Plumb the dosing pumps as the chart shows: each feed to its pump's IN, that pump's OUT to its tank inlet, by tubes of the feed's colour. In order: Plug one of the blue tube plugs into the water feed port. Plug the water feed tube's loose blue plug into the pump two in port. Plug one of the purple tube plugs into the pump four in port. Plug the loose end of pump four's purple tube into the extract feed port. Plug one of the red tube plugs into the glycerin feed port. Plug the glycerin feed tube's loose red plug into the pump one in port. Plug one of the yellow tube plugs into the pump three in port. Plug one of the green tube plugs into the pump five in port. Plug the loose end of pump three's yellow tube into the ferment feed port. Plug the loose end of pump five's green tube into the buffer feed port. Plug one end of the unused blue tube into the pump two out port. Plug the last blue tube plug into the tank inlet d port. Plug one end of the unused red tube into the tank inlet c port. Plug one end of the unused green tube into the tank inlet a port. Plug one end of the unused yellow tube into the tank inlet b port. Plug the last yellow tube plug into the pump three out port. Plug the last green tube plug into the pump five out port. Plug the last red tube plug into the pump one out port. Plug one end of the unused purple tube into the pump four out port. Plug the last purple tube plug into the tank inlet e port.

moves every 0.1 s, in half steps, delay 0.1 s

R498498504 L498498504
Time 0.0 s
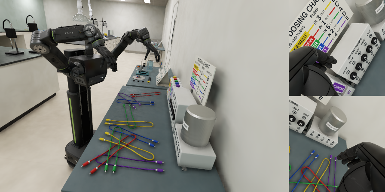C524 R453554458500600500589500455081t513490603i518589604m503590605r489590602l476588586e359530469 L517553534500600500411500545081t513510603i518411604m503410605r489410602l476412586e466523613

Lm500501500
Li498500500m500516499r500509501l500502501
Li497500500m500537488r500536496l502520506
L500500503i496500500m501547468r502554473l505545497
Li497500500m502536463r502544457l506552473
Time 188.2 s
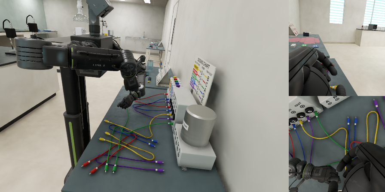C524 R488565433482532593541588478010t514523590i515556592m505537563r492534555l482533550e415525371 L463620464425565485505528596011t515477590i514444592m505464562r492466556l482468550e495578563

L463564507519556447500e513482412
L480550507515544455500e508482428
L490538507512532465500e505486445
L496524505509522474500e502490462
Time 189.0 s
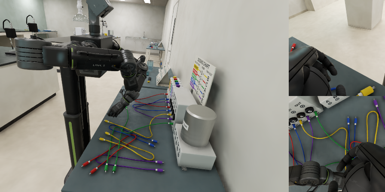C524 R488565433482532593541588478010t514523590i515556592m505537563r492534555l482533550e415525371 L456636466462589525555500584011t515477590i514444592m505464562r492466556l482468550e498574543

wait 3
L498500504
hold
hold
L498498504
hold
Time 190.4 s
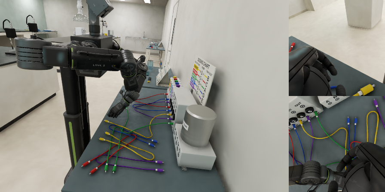C524 R488565433482532593541588478010t514523590i515556592m505537563r492534555l482533550e415525371 L456638466462589525555500584011t515477590i514444592m505464562r492466556l482468550e497576543

L497544502
L497534502
hold
L500508503
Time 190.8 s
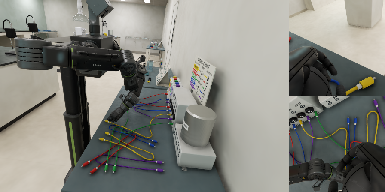C524 R488565433482532593541588478010t514523590i515556592m505537563r492534555l482533550e415525371 L456646466462589525555500584011t515477590i514444592m505464562r492466556l482468550e495580541

hold
hold
hold
L490506507500500497500
L482512513499496496500
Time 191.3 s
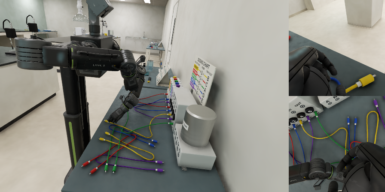C524 R488565433482532593541588478010t514523590i515556592m505537563r492534555l482533550e415525371 L456647466462589525555500584011t515477590i514444592m505464562r492466556l482468550e494580541

L472520520497494495500
L470524524497490495500
L472526523497492495500
L477526519498494497500
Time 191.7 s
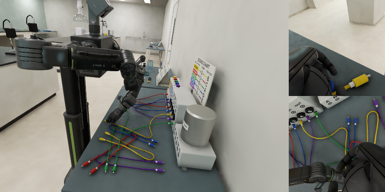C524 R488565433482532593541588478010t514523590i515556592m505537563r492534555l482533550e415525371 L453650469463590523552500585011t515477590i514444592m505464562r492466556l482468550e494581544

L485526513
L493524507t500497500i500503500
L497520502t500498499i500502499r500500499
L498514501t500494498i501506498m500500498r500500498l501499499
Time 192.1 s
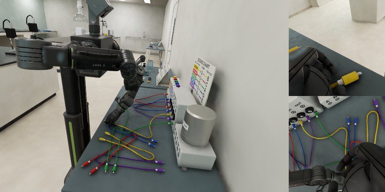C524 R488565433482532593541588478010t514523590i515556592m505537563r492534555l482533550e415525371 L450655471464591521550500587010t515477590i514444592m505464562r492466556l482468550e492584546

Lt500501500i500501500m499500500r500500499l501500500
Lt500497499i500504499m500500499r500500499l500500499
Lt500502501i500499501m500500501r500500501l500500501
Lt500497501i500504501m500500501
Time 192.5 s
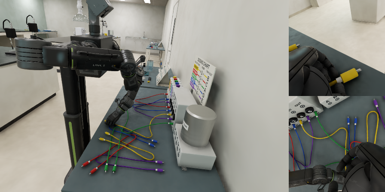C524 R488565433482532593541588478010t514523590i515556592m505537563r492534555l482533550e415525371 L450657471464591521550500587006t515474590i515448591m505464561r492466554l482467549e492585546

L498500501
Li500504500
Lt500497500i501505500
Lt500497500i501505500
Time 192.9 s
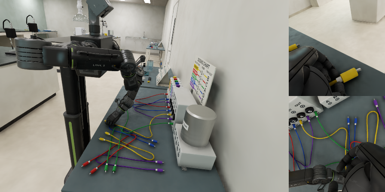C524 R488565433482532593541588478010t514523590i515556592m505537563r492534555l482533550e415525371 L450657471464591521550500587001t515471590i515451592m505464562r492466555l482467550e492585545

Lt500497500i501505500
Lt500496500i501505499
Lt500495499i501506498
Lt500499499i500502499
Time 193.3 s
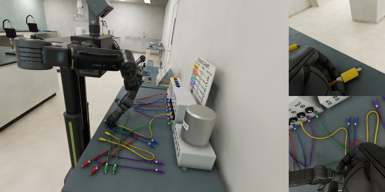C524 R488565433482532593541588478010t514523590i515556592m505537563r492534555l482533550e415525371 L450657471464591521550500587000t515470591i516455593m505464562r492466555l482467550e492585545

Lt500495497i500506496m500500499r500500499l500500499
Lt501493496i501507495m500500497r500500497l500500498
Ll501500498
Lm500500497l501500498
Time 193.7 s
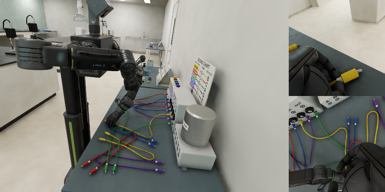C524 R488565433482532593541588478010t514523590i515556592m505537563r492534555l482533550e415525371 L450657471464591521550500587000t515470591i516455592m505464561r492466554l482467549e492585545

Lm500500497r500500498l501500498
Lt500494497r500500498
L498500504m500500497r500500498l500500498
L498496504r500500498l500500498
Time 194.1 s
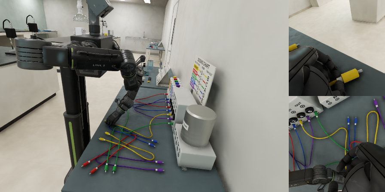C524 R488565433482532593541588478010t514523590i515556592m505537563r492534555l482533550e415525371 L450657471464591521550500587000t515469591i517455592m505464557r492466552l483467547e492585545

L497488502m500500498r500500498
L498476501m500500498r500500498l500499498
L498466501r500499498
L498456501m500499498
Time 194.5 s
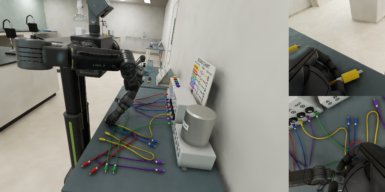C524 R488565433482532593541588478010t514523590i515556592m505537563r492534555l482533550e415525371 L450655471464591521550500587000t515469591i517455592m505464555r492466549l482467545e492584546

L498446501l500499499
L497452502r500499499
L498470504t500493497i500507496
Lt500494497
